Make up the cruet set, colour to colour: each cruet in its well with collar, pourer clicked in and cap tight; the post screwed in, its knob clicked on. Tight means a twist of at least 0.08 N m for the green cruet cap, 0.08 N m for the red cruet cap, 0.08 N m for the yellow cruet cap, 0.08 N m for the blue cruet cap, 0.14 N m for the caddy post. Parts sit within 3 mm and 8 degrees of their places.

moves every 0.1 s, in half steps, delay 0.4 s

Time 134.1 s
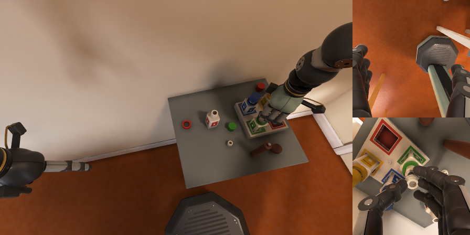C566 R573631315500600500449500414014t500485644i523512645m500517647r477510645e633536279 L416602264500600500598500521126t500576645i523426647m500426647r477426647e403508192

R502506502492500503500i500499500m500485495
R502508500t500510496r500499500
R500510498
R500510498
R502510498
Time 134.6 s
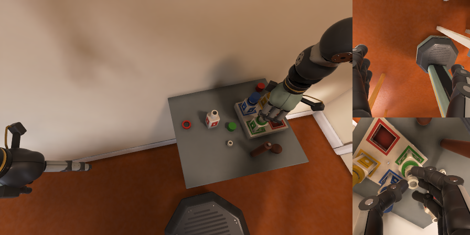C566 R572632316497600493449493414013t500487644i523508644m500518647r477507644e632537280 L416602264500600500598500521126t500576645i523426647m500426647r477426647e403508192

R502510498
R500510498
R500510498
R500510498
R502514498
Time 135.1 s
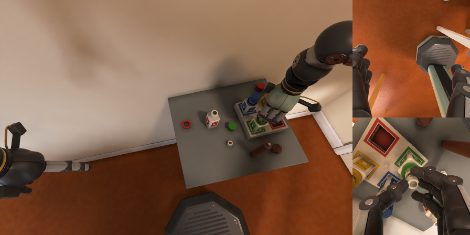C566 R573635316498600493449492414013t500487644i523508644m500518647r477506644e632539281 L416602264500600500598500521126t500576645i523426647m500426647r477426647e403508192

R502516498
hold
Rt500506498i500501500m500487496r500501501
Rt500502500i500503501m500489497r500503502
Rt500500501i500504502m500491498r500504502
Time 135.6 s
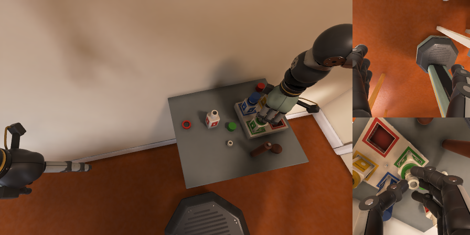C566 R572637316497600493449493414013t500488644i523508644m500518647r477506644e632539282 L416602264500600500598499521126t500576645i523426647m500426647r477426647e403508192

R502510498i500502501m500495499r500501500
R502504498t500501500i500498499m500500501r500498499
R502502498t500500499m500501500r500498498
Ri500499499r500499499
R502502496t500499500i500501500m500501500r500501500
Rt500498500i500502500m500501500r500502500
R498490496t500494501i500506501m500505500r500506501
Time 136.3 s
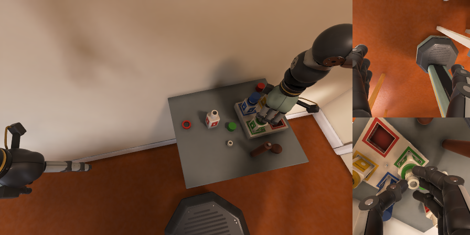C566 R572637316498600493449492414015t500487644i523510645m500519647r477508645e631540282 L416602264500600500598499521126t500576645i523426647m500426647r477426647e403508192

R490468497t500488501i500510501m500508499r500512501e490480499
R466470500502500500500t500489501i500511502m500506499r500512502e473478510
R436498500506500500500t500493501m500501500r500510502e448488528
R420536501508498497500e433508543
R424566501508498497500t500496501i500506501m500501501r500507501e429526545
